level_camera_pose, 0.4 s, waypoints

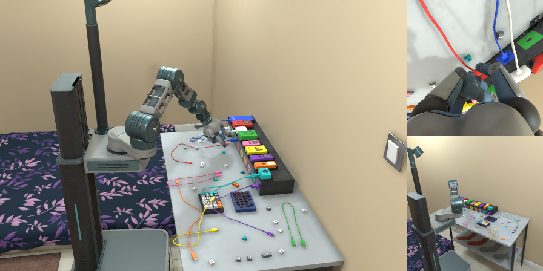R 121 1054 1945, 53 84 12, 82 -55 18, 0, tips 0 21 128, 15 0 161, 0 -19 96, -15 0 161. Base. Camera 1115, 1 46 89, 100 -2 0
R530763736553584512582445518000t500500500i500500500m500500500r500500500 B500500500

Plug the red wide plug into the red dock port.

R534766737554583512582445518000t500506493i481500490m500495503r519500490
